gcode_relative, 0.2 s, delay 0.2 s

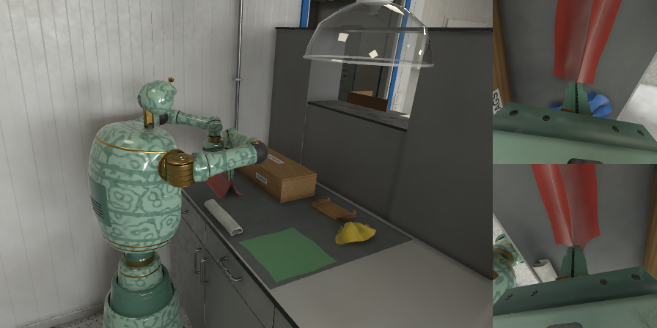R 471 -26 1000, -1 -1 -100, 96 -27 -1, 2. L 531 182 1000, 0 -1 -100, -97 26 0, 2. Base. Camera -532 -1219 1644, 64 69 -34, 74 -67 5

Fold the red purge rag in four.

T1 G91 G1 X11.3 Y-11.0 Z11.6 A0.1 B0.0 C0.9 S0.6
T2 G91 G1 X9.2 Y-10.1 Z11.1 A0.0 B0.1 C0.6 S0.3
